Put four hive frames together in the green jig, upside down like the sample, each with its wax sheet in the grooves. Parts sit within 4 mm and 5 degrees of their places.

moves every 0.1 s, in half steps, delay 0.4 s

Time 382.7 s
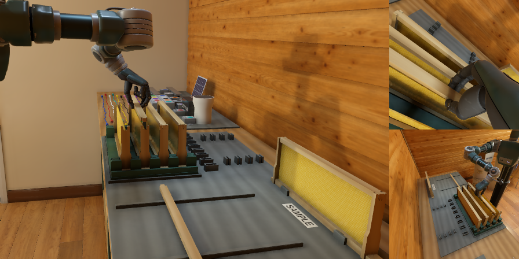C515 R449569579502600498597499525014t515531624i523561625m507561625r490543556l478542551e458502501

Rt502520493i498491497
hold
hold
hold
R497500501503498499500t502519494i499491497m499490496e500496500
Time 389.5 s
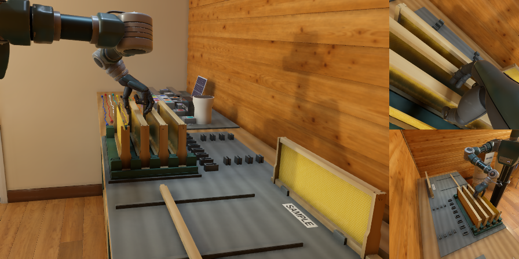C515 R449574579501600499596499527046t515516624i523577625m506577625r490540566l479539560e458505500

R531486409e526488405
R534486402e521486395
R532488401e513486393
R532490401500500500500e506486391
R534492402
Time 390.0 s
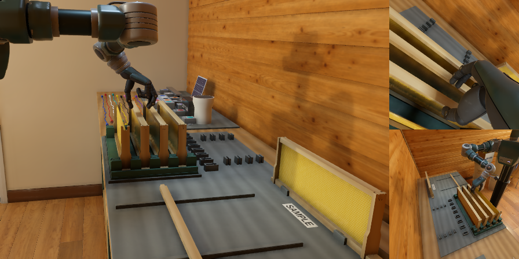C515 R454566566501600499596499527046t515516624i523577625m506577625r490540566l479539560e463499489

R534496402
R532506401
R532510401
R530514400e463502387
R529520402
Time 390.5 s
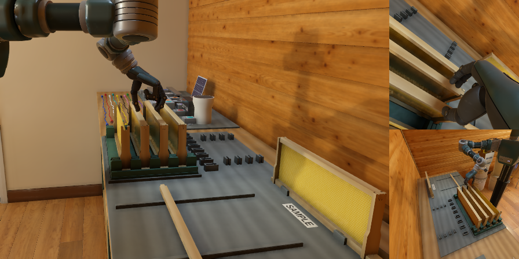C515 R463564539501600500596500527046t515516624i523577625m506577625r490540566l479539560e465495459

R529524404
R529532404
R529536404498502499500
R526542405
R527546410
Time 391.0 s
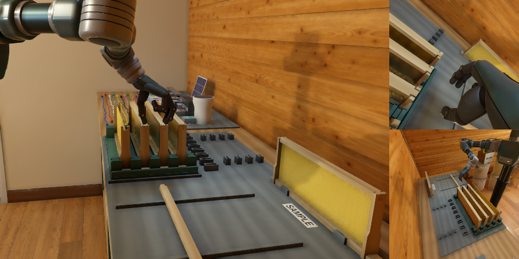C515 R472567513500600500596500527046t515516624i523577625m506577625r490540566l479539560e457497429

R524550411
R524554413
R523556415
R523556415
R523554415
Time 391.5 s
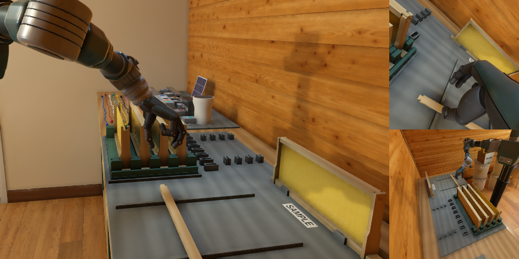C515 R479578488500600499596500526046t515516624i523577625m506577625r490540566l479539560e441501406

R523554415
R521552423
R517548434
R510540457
R502530480
